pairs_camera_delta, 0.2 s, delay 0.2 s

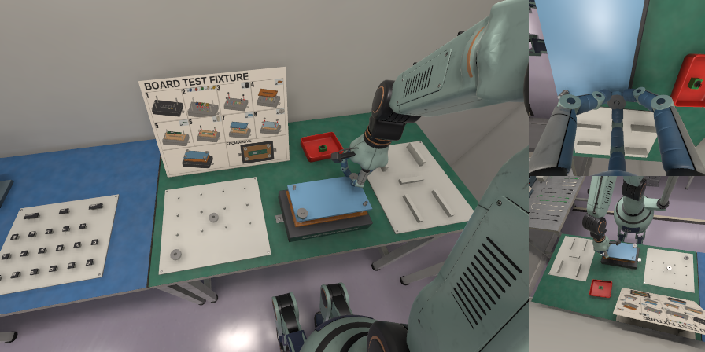R 252 2 638, 0 57 82, 24 -80 55, 20, tips 0 -18 146, 16 9 146, -15 10 145. Base. Head -10 56. Camera 643, 0 -56 -83

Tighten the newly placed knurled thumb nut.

position x=+1 y=-1 z=-1 rotation rx=-0.1 ry=+31.4 rz=+45.5 grip=-15 thumb thumb_x=+0 thumb_y=+19 thumb_z=-10 index index_x=-24 index_y=-14 index_z=-16 middle middle_x=+21 middle_y=-16 middle_z=-15
